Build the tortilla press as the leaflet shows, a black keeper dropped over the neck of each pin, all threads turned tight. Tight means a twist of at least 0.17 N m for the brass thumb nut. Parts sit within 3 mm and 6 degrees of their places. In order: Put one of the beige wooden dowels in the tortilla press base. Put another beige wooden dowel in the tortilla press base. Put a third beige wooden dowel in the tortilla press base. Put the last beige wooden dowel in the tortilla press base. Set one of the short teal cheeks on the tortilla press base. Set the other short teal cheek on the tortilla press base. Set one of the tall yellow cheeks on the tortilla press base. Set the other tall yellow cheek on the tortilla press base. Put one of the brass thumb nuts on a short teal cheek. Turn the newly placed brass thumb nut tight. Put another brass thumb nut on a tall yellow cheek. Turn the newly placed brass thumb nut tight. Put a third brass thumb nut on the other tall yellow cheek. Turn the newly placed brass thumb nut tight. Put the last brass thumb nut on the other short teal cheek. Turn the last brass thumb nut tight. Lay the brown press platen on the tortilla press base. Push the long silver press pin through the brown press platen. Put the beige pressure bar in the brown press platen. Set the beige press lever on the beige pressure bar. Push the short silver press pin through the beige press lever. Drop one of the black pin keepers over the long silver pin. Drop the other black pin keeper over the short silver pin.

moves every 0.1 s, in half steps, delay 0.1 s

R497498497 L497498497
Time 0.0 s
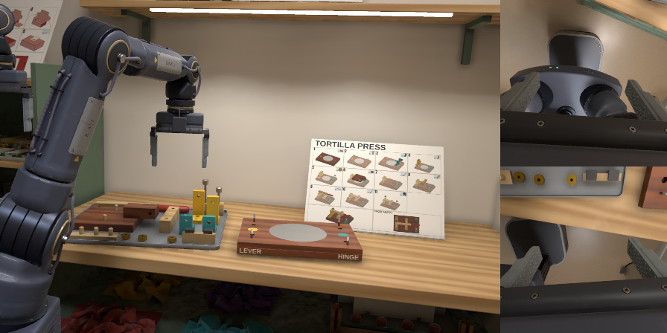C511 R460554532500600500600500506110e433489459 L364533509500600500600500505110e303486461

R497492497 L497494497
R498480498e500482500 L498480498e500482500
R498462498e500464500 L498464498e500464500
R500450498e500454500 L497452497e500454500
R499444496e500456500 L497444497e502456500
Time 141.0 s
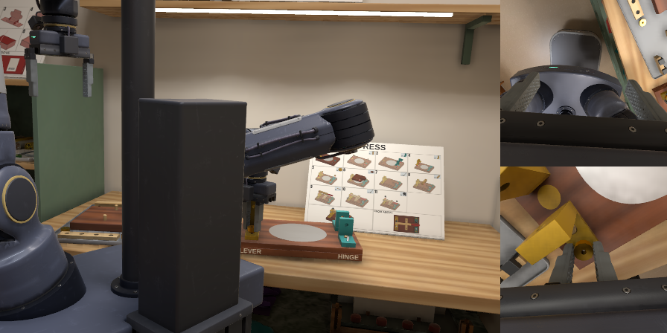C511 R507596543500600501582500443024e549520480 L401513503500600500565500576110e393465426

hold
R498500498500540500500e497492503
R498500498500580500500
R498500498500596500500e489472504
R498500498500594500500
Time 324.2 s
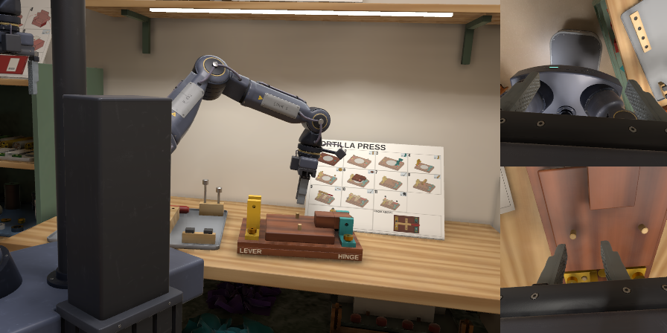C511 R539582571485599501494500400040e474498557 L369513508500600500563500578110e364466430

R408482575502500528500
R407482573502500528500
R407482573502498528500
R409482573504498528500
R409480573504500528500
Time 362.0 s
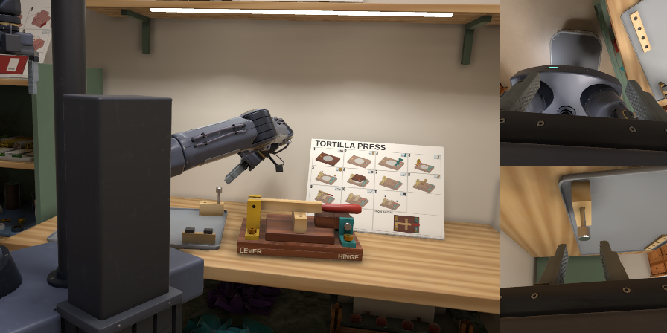C511 R488580622430571502497500400040e507530546 L369513508500600500563500578110e364465430

hold
R487508497500502502500
R475520497
R471524498
R471524500
R475522499
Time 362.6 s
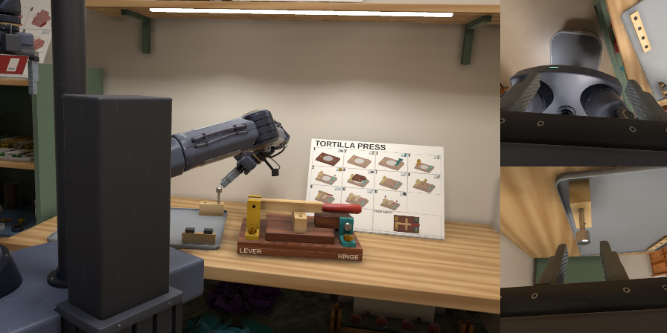C511 R484584622429570503496500400040e508531545 L369513508500600500563500578110e364465430

R479520498
R487510497500500500500
R495502497
hold
R500498498500500500460
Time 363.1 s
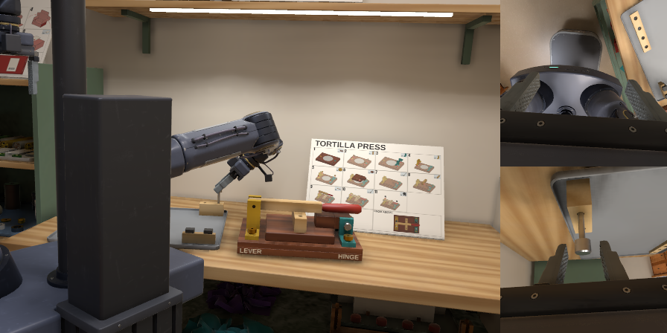C511 R479588622429570503496500400040e508532545 L369513508500600500563500578110e364465430

hold
hold
hold
hold
hold
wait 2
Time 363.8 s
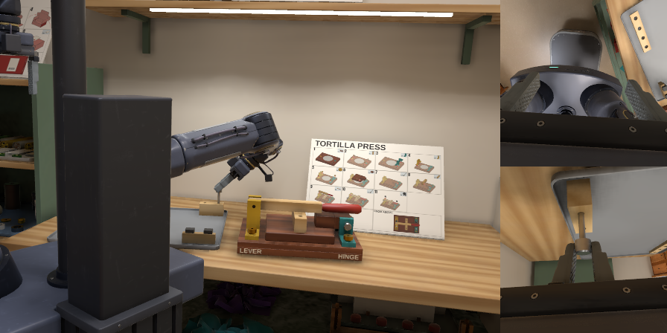C511 R479588622429570503496500400018e508532545 L369513508500600500563500578110e364465430

hold
Re493488506
Re488478509
Re482470512
Re481470514
Re481474514
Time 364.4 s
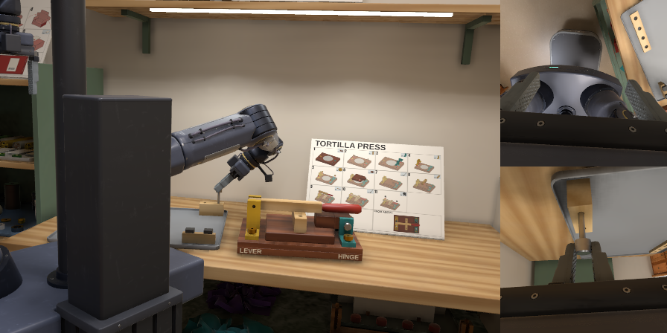C511 R479588622429570503496500400018e506528546 L369513508500600500563500578110e364466430

Re481476514
R500480498
R500456498e497484495
R501440496
R500436492500498498500
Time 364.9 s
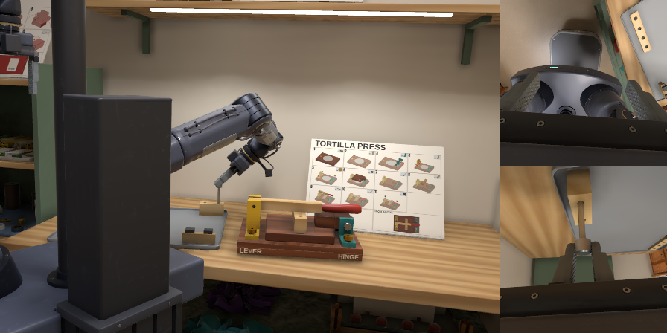C511 R479583623429571503496500400018e502521548 L369513508500600500563500578110e364466430

R500438480500490492500
R501444465502482481500
R500446451503476475500
R499448445502474473500
R498458441504472472500
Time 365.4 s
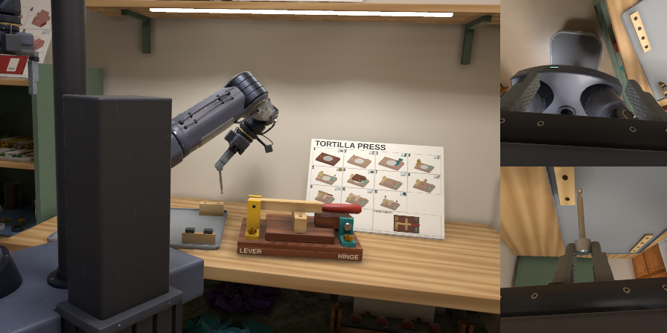C511 R480568615440580495510501400018e499508543 L369513508500600500563500578110e364466430

R498470435507472474500
R500482431509474476500
R499490427511474475500
R496496423511472475500e437420446
R496498423511472475500
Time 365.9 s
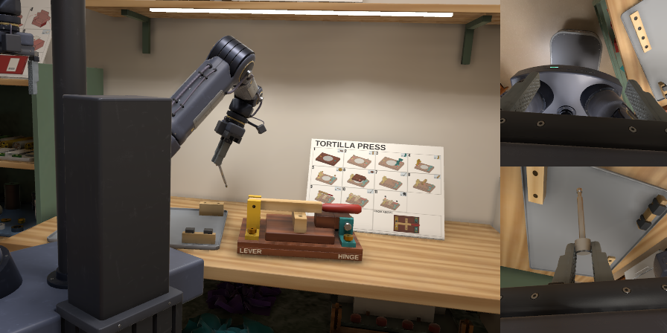C511 R479563597464593490535504406018e490488530 L369513508500600500563500578110e364466430

R498498423511474475500
R500498422513474475500
R503500426511474475500e308442500
R507502427511474473500e298470521
R513498434513474477500e339494510
